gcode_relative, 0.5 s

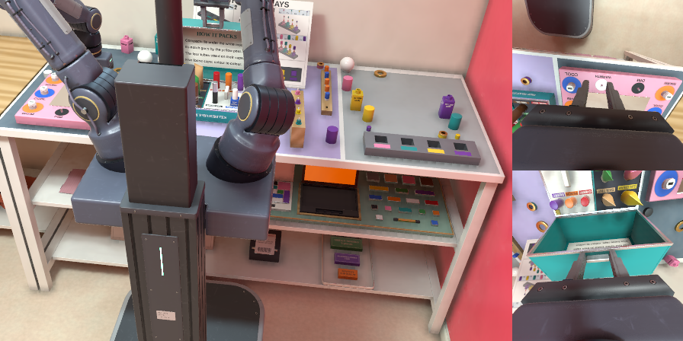R 648 15 1023, 18 0 -98, 1 100 0, 44. L 311 309 927, 0 0 -100, -1 100 0, 32. Base. Camera -1074 -245 1749, 79 4 -61, 9 -100 5

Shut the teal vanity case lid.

T1 G91 G1 X-28.9 Y-0.3 Z5.8 A0.2 B-2.8 C0.6 S35.8
